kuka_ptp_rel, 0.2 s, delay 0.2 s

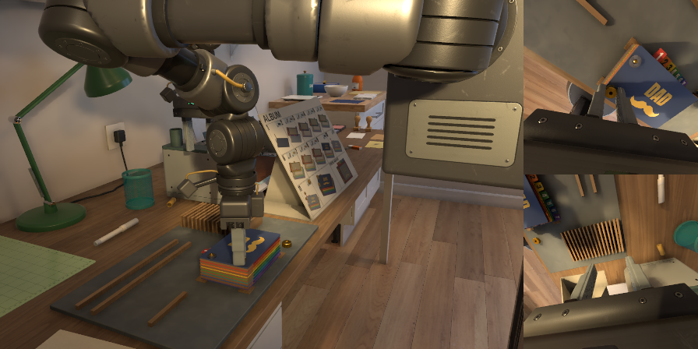R joints 110 -3 -130 66 -59 35 68, 623 -71 201, 0 0 -100, 100 7 0, 50. L joints 96 17 -120 126 -64 -12 -137, 379 146 73, 0 0 -100, 47 -88 0, 19. Torso joints 710. Base. Camera 9 701 422, 48 -83 -29, -87 -49 -2

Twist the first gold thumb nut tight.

L: PTP_REL {A1 -0.02, A2 -0.03, A3 0.03, A4 -0.04, A5 0.00, A6 0.01, A7 -1.85}
L: GRIP(12.9)
